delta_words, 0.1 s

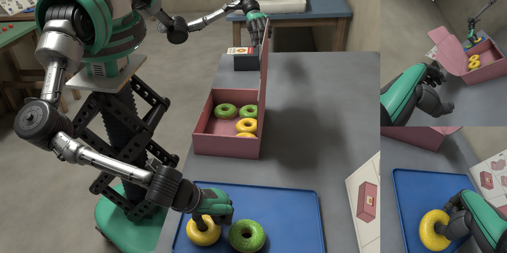R -10 619 495, 0 100 -1, 86 1 52, 12, tips 15 28 124, 15 65 125, 7 44 71, -10 41 62, -21 39 56. L 209 460 1205, 5 86 -50, -8 50 86, 50, tips 15 -14 124, 21 -79 125, 4 -79 126, -13 -80 122, -28 -82 109. Base. Camera 1442, -6 56 82, 99 10 0

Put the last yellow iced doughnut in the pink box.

R up 5 close 12t501510498i501491498m500500498r500500497l501500499 L right 0 close 1t500500500i500499501m500500500r500499500l500501500 B500500500
